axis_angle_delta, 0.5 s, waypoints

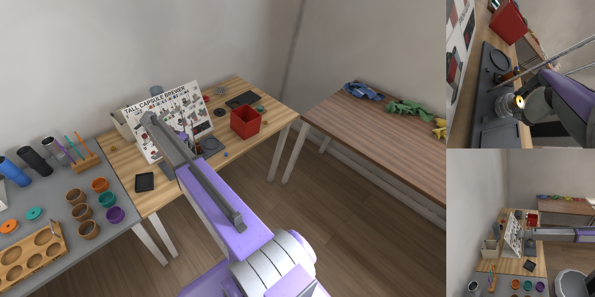R 718 -101 77, -30 -1 -95, -45 -88 15, 22, tips 13 28 122, 24 65 123, 6 66 123, -8 29 65, -17 31 57. Base. Camera 22 128 894, 55 -36 -75, -55 -84 0

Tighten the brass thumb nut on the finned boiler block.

position: -0.1 0.2 0.0; rotation: 0.00 0.00 1.00 43.6; gripper: 2.9; thumb: 0.0 -0.3 0.0; index: 0.0 0.4 0.0; middle: 0.0 0.4 0.0; ring: 0.0 0.0 0.0; little: 0.0 0.0 0.1
base: 0.0 0.0 0.0
